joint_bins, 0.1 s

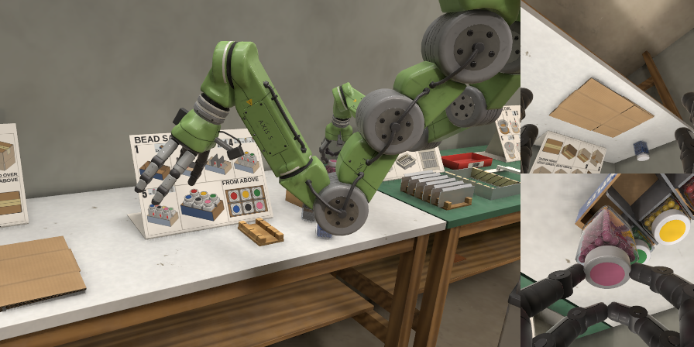R joints 15 29 13 64 132 107 93, 649 -409 158, 23 -32 -92, 81 59 0, 36, tips 19 -25 147, 18 27 146, -18 6 141, -18 -6 141. L joints 37 38 -28 135 107 165 2, 477 486 302, 39 25 -89, -41 91 8, 126, tips 18 74 147, 18 -74 147, -18 -74 147, -18 74 147. Torso joints 847. Base. Camera -175 1023 594, 60 -74 -30, -76 -64 7

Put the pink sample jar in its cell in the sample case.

128 129 125 126 131 122 132 43 128 128 128 128 128 128 128 128 128 128 128 128 128 128 128 128 128 128 128 255 128 128 128 128 128 128 128 128 128 128 128 128 128 128 128 128
